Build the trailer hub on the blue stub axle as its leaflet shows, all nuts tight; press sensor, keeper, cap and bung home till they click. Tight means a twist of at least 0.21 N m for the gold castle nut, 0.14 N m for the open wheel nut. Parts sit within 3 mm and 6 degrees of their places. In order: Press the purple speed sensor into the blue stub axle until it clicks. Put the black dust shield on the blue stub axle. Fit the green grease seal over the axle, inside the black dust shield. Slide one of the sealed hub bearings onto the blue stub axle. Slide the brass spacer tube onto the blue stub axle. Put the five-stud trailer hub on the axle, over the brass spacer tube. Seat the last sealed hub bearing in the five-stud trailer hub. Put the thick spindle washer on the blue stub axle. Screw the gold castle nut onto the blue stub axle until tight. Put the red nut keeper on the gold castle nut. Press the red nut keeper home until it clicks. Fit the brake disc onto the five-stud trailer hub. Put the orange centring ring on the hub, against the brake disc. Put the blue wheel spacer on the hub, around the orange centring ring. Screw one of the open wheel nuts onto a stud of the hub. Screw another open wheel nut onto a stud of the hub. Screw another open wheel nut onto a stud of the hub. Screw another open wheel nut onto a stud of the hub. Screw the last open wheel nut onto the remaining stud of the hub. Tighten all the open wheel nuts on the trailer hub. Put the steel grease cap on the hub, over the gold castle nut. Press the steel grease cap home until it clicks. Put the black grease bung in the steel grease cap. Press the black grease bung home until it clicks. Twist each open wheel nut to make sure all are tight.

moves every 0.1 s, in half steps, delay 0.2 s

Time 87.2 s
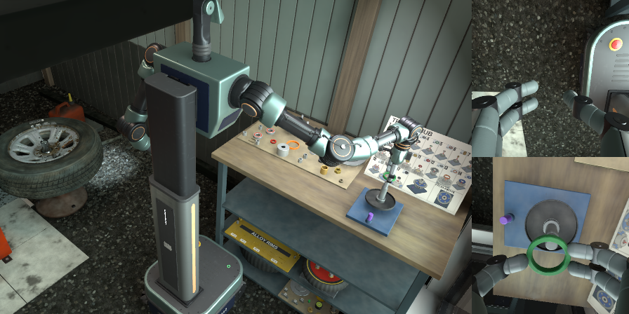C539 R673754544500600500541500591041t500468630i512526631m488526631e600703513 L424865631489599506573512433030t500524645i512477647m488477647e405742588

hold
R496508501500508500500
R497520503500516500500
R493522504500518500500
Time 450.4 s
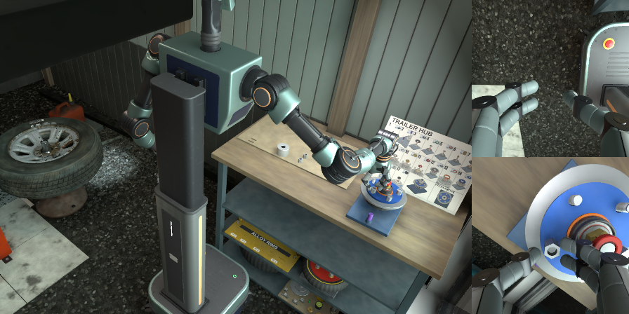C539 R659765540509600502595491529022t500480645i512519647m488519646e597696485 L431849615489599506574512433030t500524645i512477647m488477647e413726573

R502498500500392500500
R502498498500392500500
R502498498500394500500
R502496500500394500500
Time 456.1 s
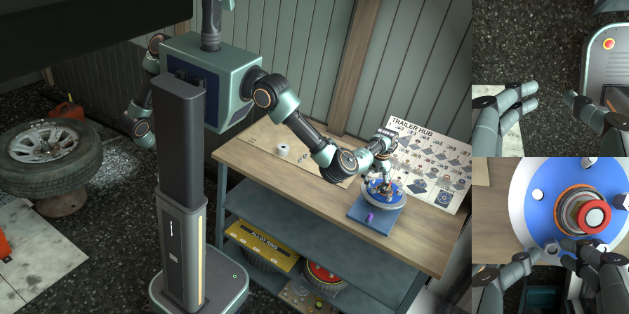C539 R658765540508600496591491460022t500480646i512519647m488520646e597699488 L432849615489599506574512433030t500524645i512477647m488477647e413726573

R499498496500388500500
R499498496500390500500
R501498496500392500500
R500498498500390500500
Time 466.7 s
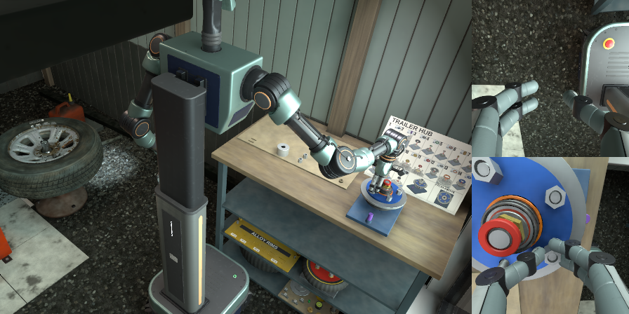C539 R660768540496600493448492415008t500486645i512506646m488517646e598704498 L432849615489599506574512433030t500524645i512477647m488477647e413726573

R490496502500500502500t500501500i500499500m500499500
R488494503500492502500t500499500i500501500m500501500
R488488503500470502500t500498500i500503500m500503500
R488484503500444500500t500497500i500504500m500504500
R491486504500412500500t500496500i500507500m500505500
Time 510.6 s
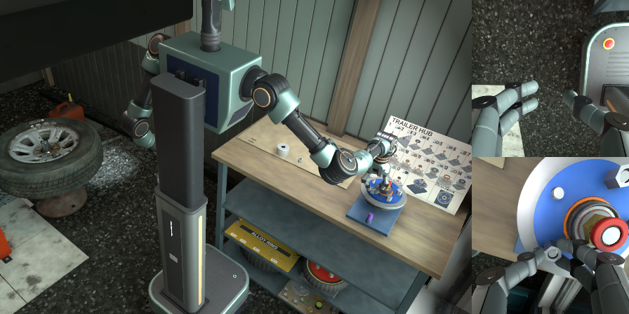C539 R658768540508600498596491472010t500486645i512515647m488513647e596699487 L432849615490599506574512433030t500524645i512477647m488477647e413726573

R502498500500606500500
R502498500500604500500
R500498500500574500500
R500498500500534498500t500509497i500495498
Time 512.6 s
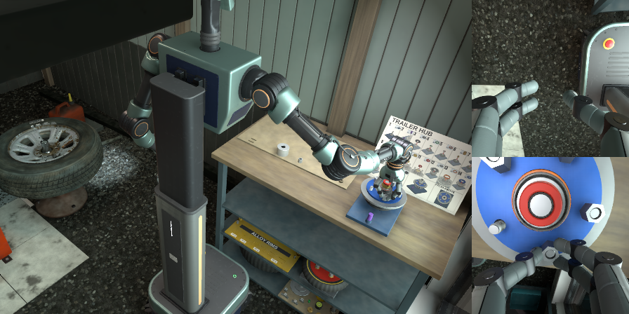C539 R670768530507600497594492467010t500484645i512513646m488510646e599698490 L431849615490599506574512433030t500524645i512477647m488477647e413726573

hold
hold
Rt500510496i500494498m500497499
Rt500504499i500497500m500499500
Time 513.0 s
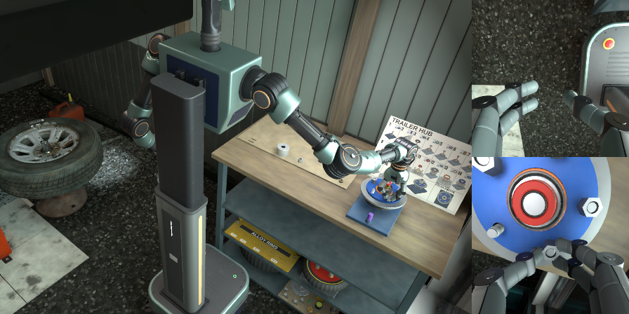C539 R673768530508600498598492481010t500485645i512514646m488509645e600698492 L432849615490599506574512433030t500524645i512477647m488477647e414726573

Rt500499500i500501500m500501500
Rt500498500i500502500m500502500
Rt500497500i500503500m500503500
Rt500497500i500504500m500504500
R498498502t500493499i500507500m500510500
Rt500493499i500506500m500510501
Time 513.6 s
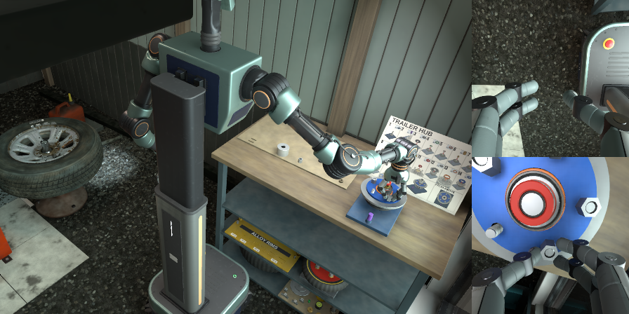C539 R673768530508600498598492481015t500481646i512516646m488511645e600698492 L432849615489599506574512433030t500524645i512477647m488477647e414726573

Rt500496500i500505500m500508501
Rt500499500m500505501
Rt500501500
Rt500501500
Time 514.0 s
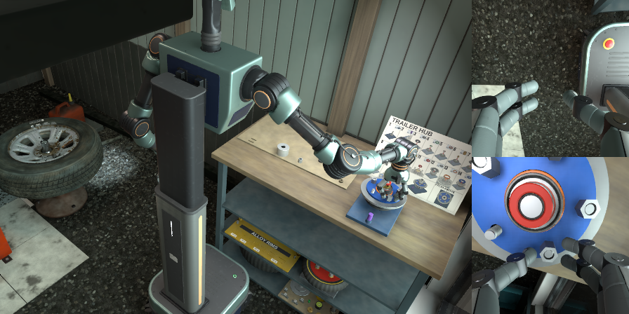C539 R673768530508600498598491482030t500474645i512522646m488521646e600698493 L432849615489599506574512433030t500524645i512477647m488477647e414726573

R498496500
R498472498
R496438499
R487418507
R474414520500498502500
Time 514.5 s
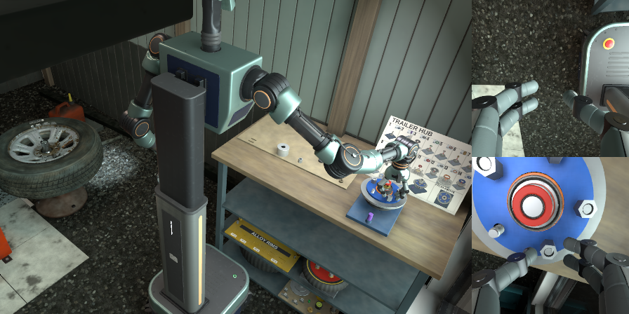C539 R673765530508600498598491482031t500475645i512523646m488523647e600697492 L432849615489599506574512433030t500524645i512477647m488477647e414726573

R464448532498476502500
R458486544498450502500
R448518560498434502500
R438530573498430502500
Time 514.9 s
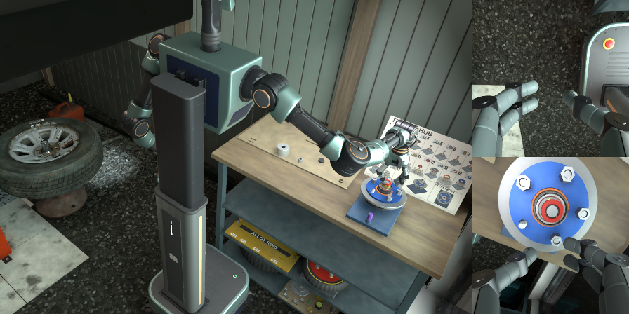C539 R668752535508600498599492493031t500475645i512523646m488523647e602688486 L432849615489599506574512433030t500524645i512477647m488477647e414726573

R431532580496430501500
R430532581496430501500
R429530579498430500500
R429530579498430502500
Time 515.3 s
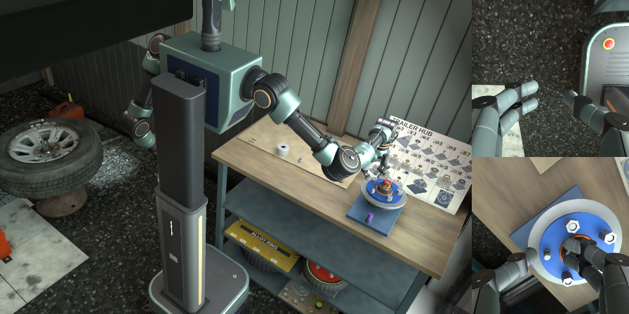C539 R656758550507600500590494542031t500475645i512523646m488523647e598699491 L432849615489599506574512433030t500524645i512477647m488477647e413726573

R431532578498432502500
R431532580498430500500
R431532578498432500500
R429532579498430500500
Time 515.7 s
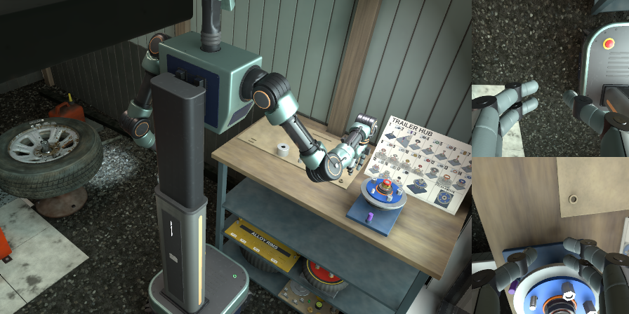C539 R641765567505600502559495581031t500475645i512523646m488523647e590713503 L432849615489599506574512433030t500524645i512477647m488477647e414726573

R430532581496430501500
R431532580496430501500
R431532580498430502500
R429532579498428502500
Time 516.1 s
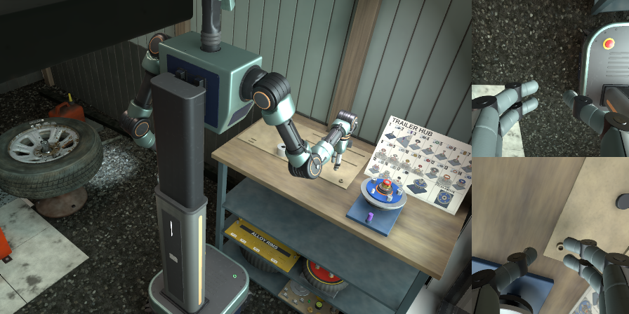C539 R627772584504600502513498599031t500475645i512523646m488523647e578725519 L432849615489599506574512433030t500524645i512477647m488477647e414726573

R433530576498430500500
R433530576498432500500
R431532578498430500500
R431532578498430500500
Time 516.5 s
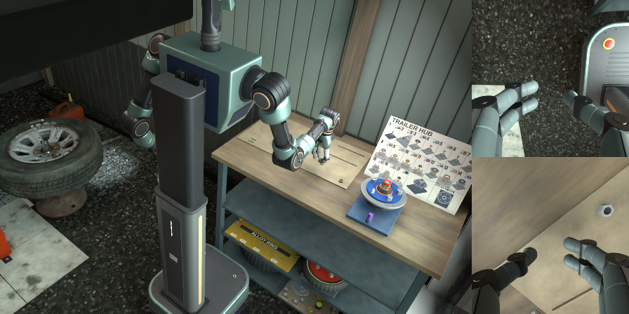C539 R613779601501600501462499593031t500475645i512523646m488523647e565729536 L432849615489599506574512433030t500524645i512477647m488477647e414726573

R440528570498438500500
R451522556498450500500
R472512531500470500500
hold
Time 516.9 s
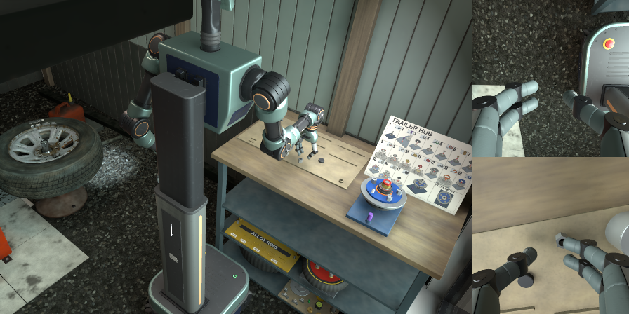C539 R600786617500600500425501566031t500475645i512523646m488523647e554728551 L431849615490599506574512433030t500524645i512477647m488477647e414726573

R499498496
hold
hold
hold
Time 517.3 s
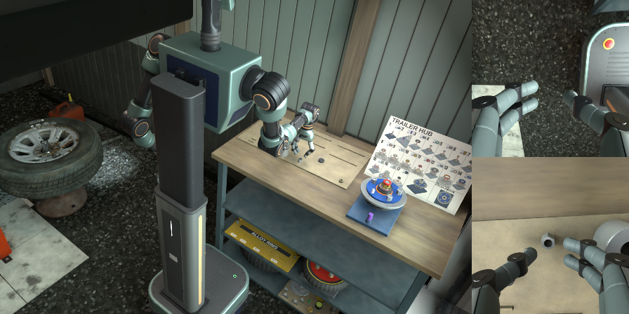C539 R598787619501600500419501559031t500475645i512523646m488523647e552727554 L432849615490599506574512433030t500524645i512477647m488477647e414726573

hold
R502500498
hold
R502498498
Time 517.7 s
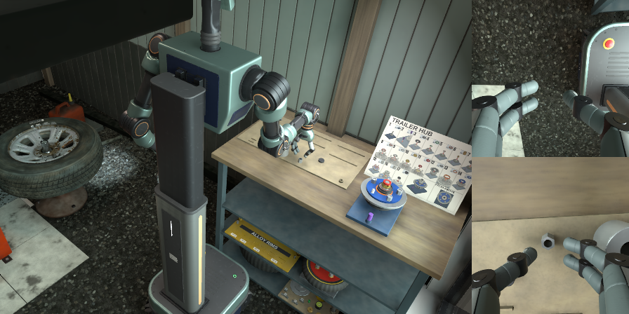C539 R598787619500600500419500559031t500475645i512523646m488523647e552727554 L431849615490599506574512433030t500524645i512477647m488477647e414726573

hold
hold
R503516495500498502500
R506532490
R506538490
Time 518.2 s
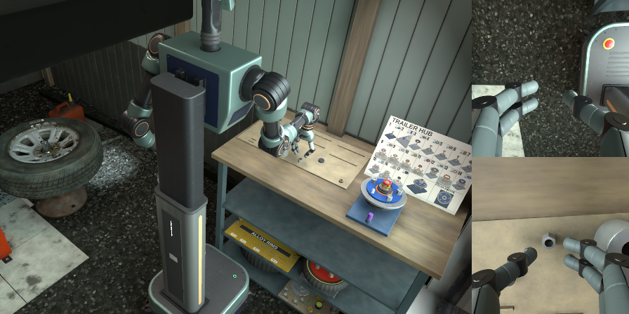C539 R598787619500600500419500559031t500475645i512523646m488523647e552727554 L431849615490599506574512433030t500524645i512477647m488477647e413726573

R501532496
R500520498
hold
hold
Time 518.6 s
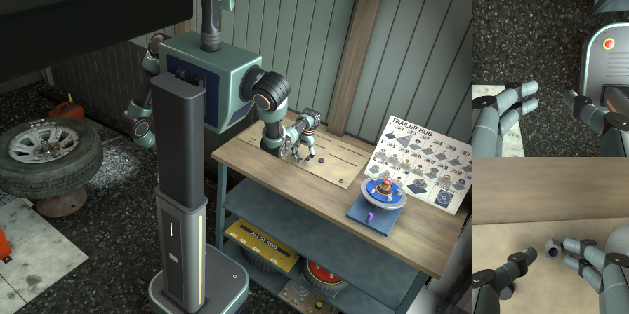C539 R599794618499600500419500558031t500475645i512523646m488523647e554727554 L432849615489599506574512433030t500524645i512477647m488477647e413726573

hold
Rt500505500i500496500m500495500
hold
Ri500496500m500495500
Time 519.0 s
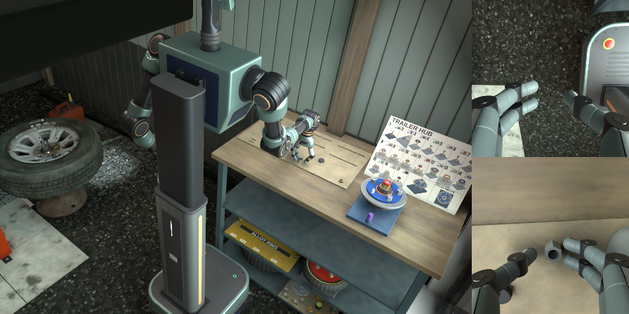C539 R599795618500600500419500558031t500475645i512523646m488523647e554727554 L431849615490599506574512433030t500524645i512477647m488477647e413726573

Rt500504500i500496500m500495500
Rt500504500i500496500m500495500
Rt500504500i500496500m500495500
Rt500504500i500495500m500495500
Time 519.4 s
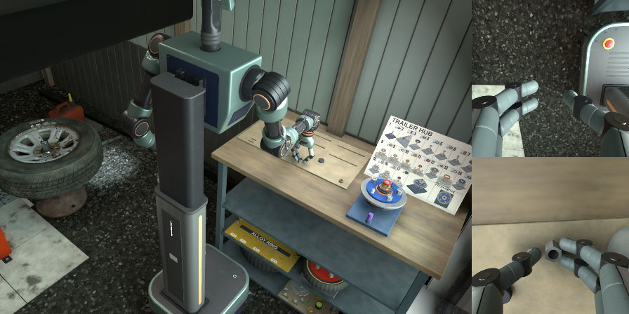C539 R599795618500600500419500558019t500481645i512518646m488517647e554727554 L431849615490599506574512433030t500524645i512477647m488477647e413726573

Rt500504500i500495500m500495500
Rt500499500i500501500m500494500
Rt500503499i500498499m500498499
Rt500507497i500496498m500497498
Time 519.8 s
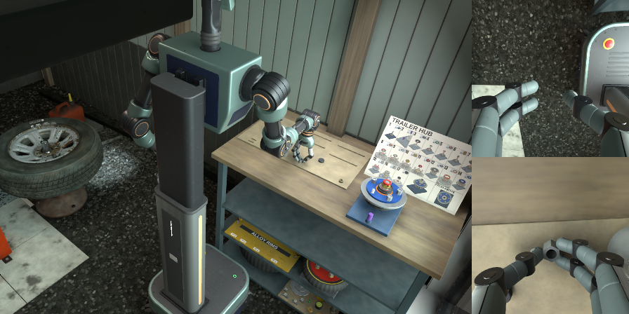C539 R599795618500600500419500558013t500484646i512515647m488513647e554727554 L431849615490599506574512433030t500524645i512477647m488477647e413726573

hold
Ri500495499m500496498
hold
Rm500495498
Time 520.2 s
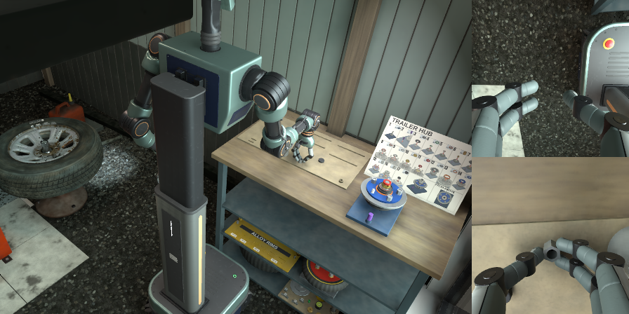C539 R599795618500600500419500558011t500485645i512515646m488512647e554727554 L432849615490599506574512433030t500524645i512477647m488477647e413726573

Ri500495498
Rt500506498
R506488489i500494498
R517470474
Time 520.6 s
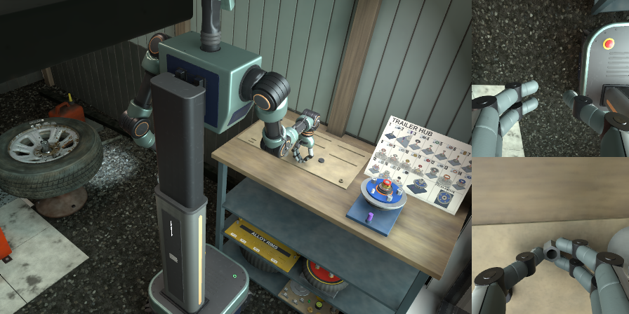C539 R599795618500600500419500558011t500485645i512515647m488512646e554727554 L431849615490599506574512433030t500524645i512477647m488477647e413726573

R533456452t500507498
R547452433
R554452419500498502500m500495498
R556454418t500507497i500494498m500494498
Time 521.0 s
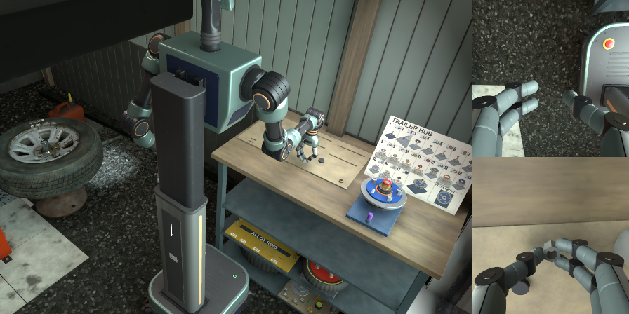C539 R604789612500600500419500558011t500485645i512514646m488512646e555728549 L431849616490599506574512433030t500524645i512477647m488477647e413726573

R556454420t500508497i500493498
R558454418
R556452418
R554454419
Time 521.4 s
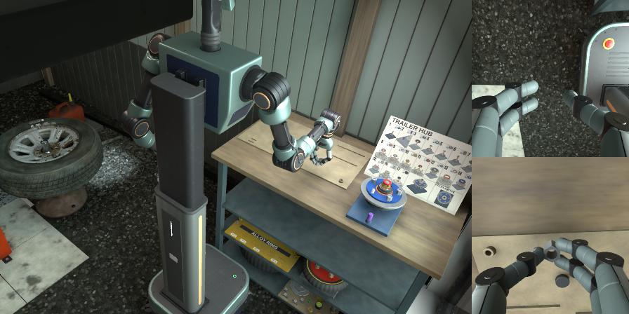C539 R616779595499600500418499558010t500486645i512514647m488512646e565729535 L432849615490599506574512433030t500524645i512477647m488477647e413726573

R556452416500498498500
R554454419
R556452416
R556454418
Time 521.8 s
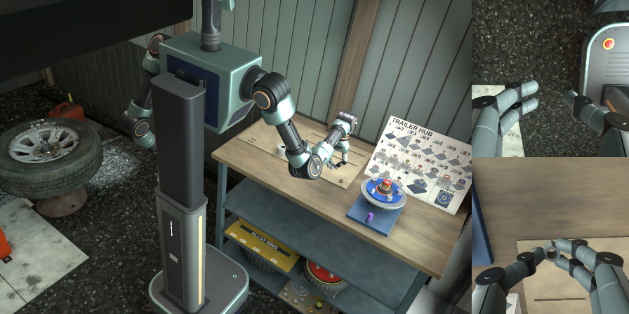C539 R627770578500600500418500557010t500486645i512514647m488512646e578725518 L432849615490599506574512433030t500524645i512477647m488477647e414726573

R556454420
R554454421500498500500
R547456426
R538464441
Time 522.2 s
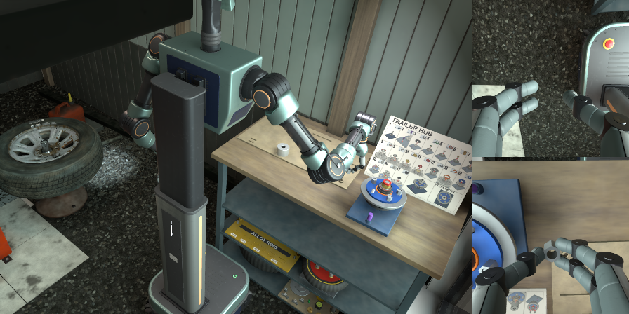C539 R640760560500600500418500557010t500486645i512514647m488512646e591712499 L432849615489599506574512433030t500524645i512477647m488477647e414726573

R524476462
R511488483
hold
hold
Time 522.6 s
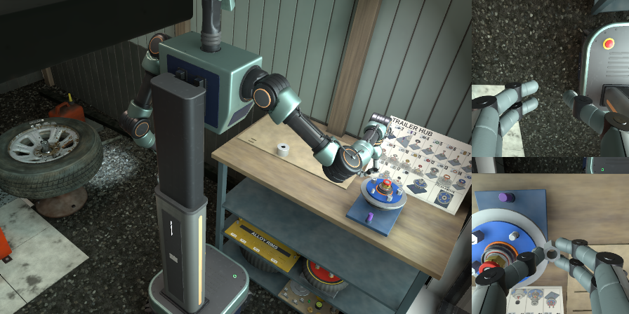C539 R647754549500600500417500556010t500486645i512514647m488512646e598696487 L432849615489599506574512433030t500524645i512477647m488477647e414726573

hold
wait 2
R496498499
hold
hold
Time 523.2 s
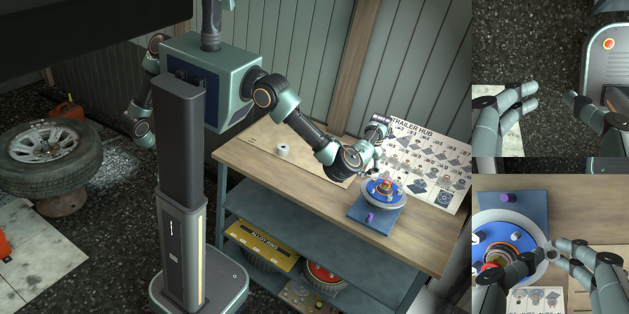C539 R647754549500600500417500556010t500486645i512514647m488512646e598696487 L432849615489599506574512433030t500524645i512477647m488477647e414726573

R496496501
hold
B500499500
B500490500
B500476500
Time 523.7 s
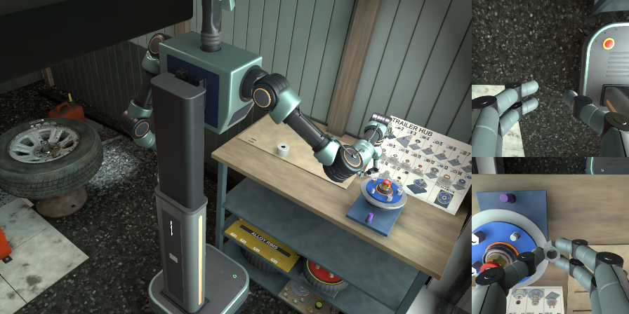C539 R647754549500600500417500556010t500486645i512514647m488512646e598695486 L432849615489599506574512433030t500524645i512477647m488477647e414726573

B501463501
B501461501
B500471500
hold
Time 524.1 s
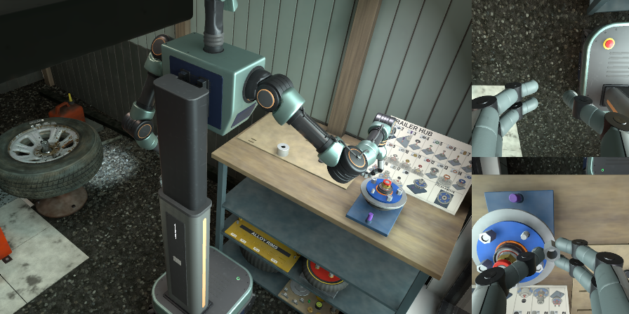C539 R652753546501600500417501556010t500486645i512514647m488512646e605695481 L437849611490599506574511433030t500524645i512477647m488477647e420726568

hold
hold
hold
hold
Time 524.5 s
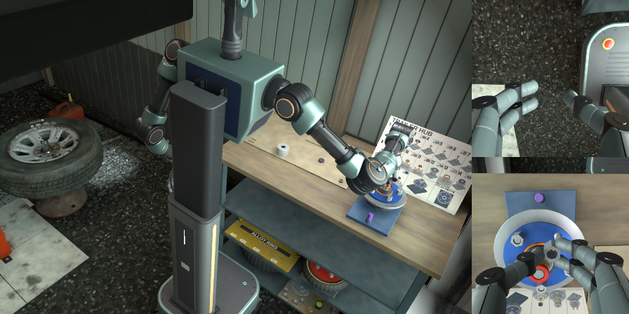C539 R661755539499600501417499556010t500486645i512514647m488512646e611695477 L446848605489599507574513434030t500524645i512477647m488477647e426726563

hold
hold
hold
hold
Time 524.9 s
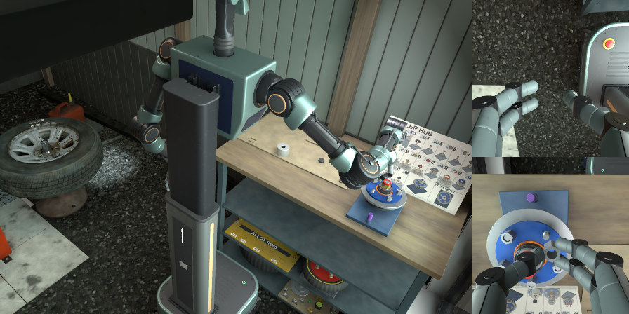C539 R659754541500600500417500556010t500486645i512514647m488512646e611695477 L444849606490599506574512433030t500524645i512477647m488477647e426726564

hold
R496504501500488500500
R500516498500476500500
R500526500500464500500 L502498498
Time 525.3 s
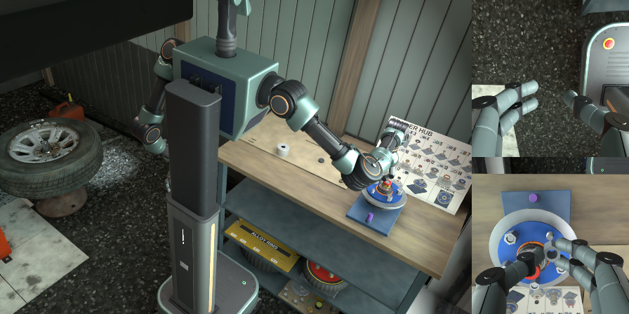C539 R659754540500600500417500556010t500486645i512514647m488512646e611695477 L444849606490599506574512433030t500524645i512477647m488477647e426726563

R500528500500458498500
R497524503500464498500
R496516501500474498500i500492497m500495498
R496506501500486500500
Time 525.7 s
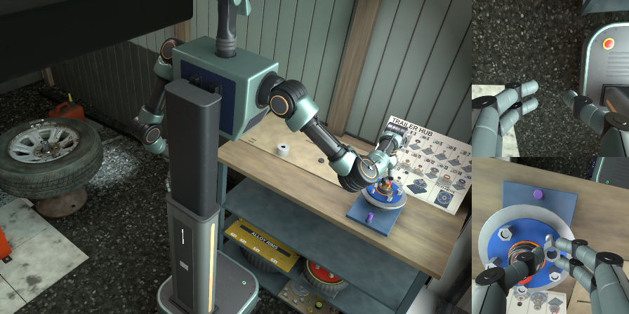C539 R659759540500600500406500535010t500486645i512514647m488512646e609699479 L444848606489599506574512433030t500524645i512477647m488477647e426726563

hold
hold
hold
R498498500
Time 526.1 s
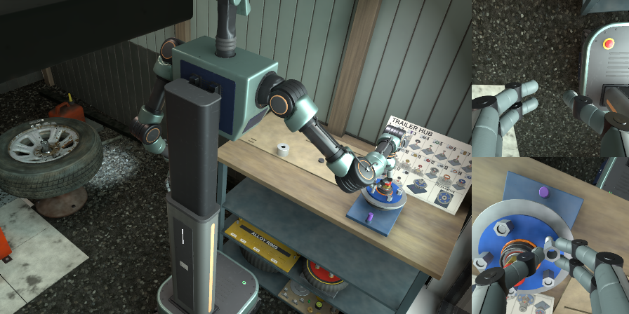C539 R659761540500600500403500523010t500486645i512514646m488512646e608701480 L444849606489599506574512433030t500524645i512477647m488477647e426726563

R500502500
R504512499497500503500
R504520499
R500528500498500502500
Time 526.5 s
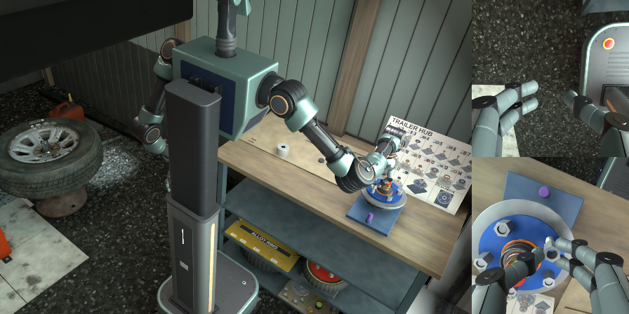C539 R659762540500600500403500524010t500486645i512514646m488512646e608701480 L444849606489599506574512433030t500524645i512477647m488477647e426726563

R498524498
hold
hold
hold
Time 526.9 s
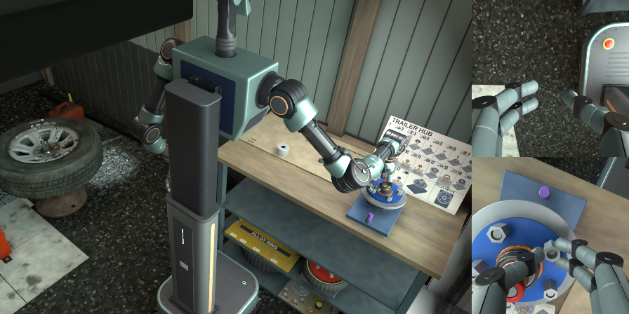C539 R660767540498600498403498523010t500486645i512514646m488512646e607705483 L444849606489599506574512433030t500524645i512477647m488477647e426726563

hold
R500500498506528507500t500509496i500492496m500494498
R501498496509558512500i500491496
R501498494508584509500
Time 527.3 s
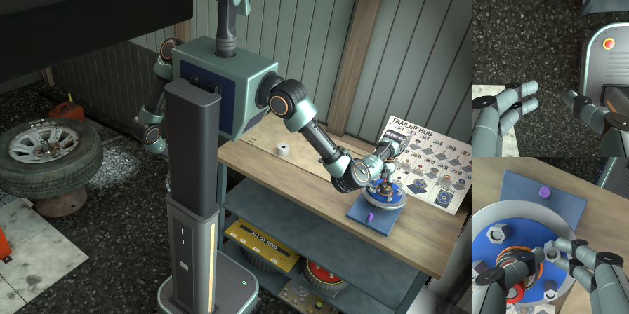C539 R660767540498600499403498525010t500486645i512514646m488512646e606705483 L444849606490599506574512433030t500524645i512477647m488477647e426726563

R499498494503602503500
R495496495500610500500m500493498
R495498497500612498500
R495498497500612500500
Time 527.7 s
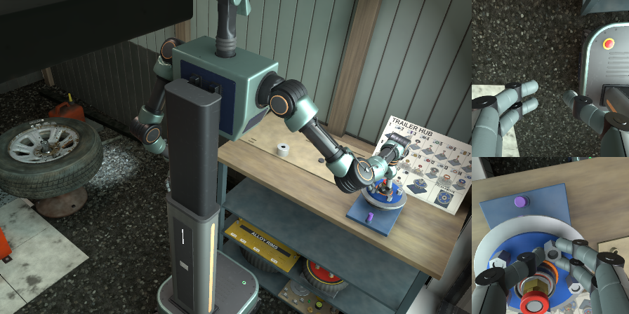C539 R660767540495600506437492577009t500487644i512514646m488512647e608702480 L444849606489599506574512433030t500524645i512477647m488477647e426726563

R495498497500610500500
R494498499500612500500
R494498501500610500500
R494498501502610500500
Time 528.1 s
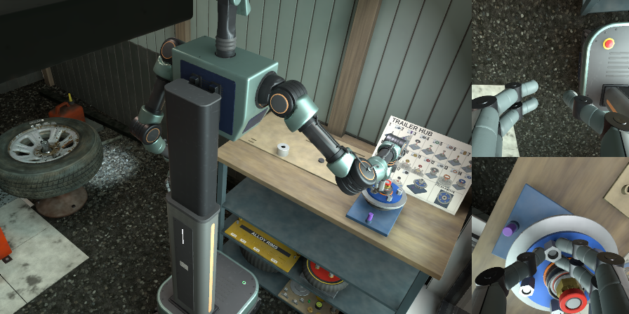C539 R659767539501600508511492599009t500487644i512514646m488512647e607699475 L444849606489599506574512433030t500524645i512477647m488477647e426726563

R494498501502610500500
R497498503500614500500
R497498503500614500500
R497498505500616500500
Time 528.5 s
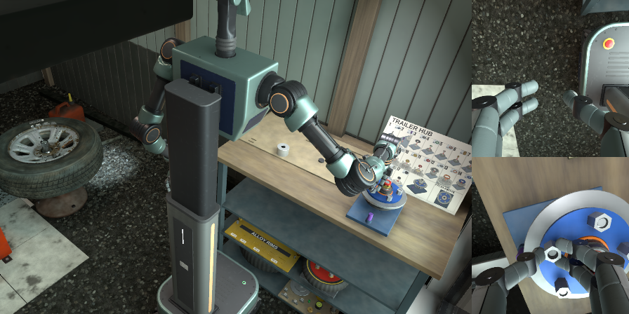C539 R659767539507600505579491561009t500487644i512514646m488512647e606699474 L444849606489599506574512433030t500524645i512477647m488477647e426726563

R499498504500614500500
R499498504500618500500
R501498504500616500500
R501498504500618500500
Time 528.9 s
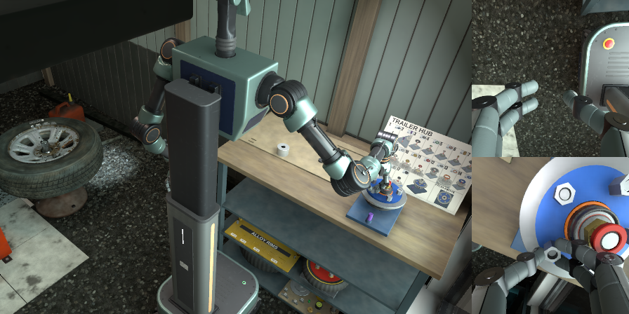C539 R659767540508600498598492483009t500486645i512514646m488512647e605704478 L444849606489599506574512433030t500524645i512477647m488477647e426726563

R503498503500616500500
R502498502500616498500
R502498502500618498500
R504498501500616500500
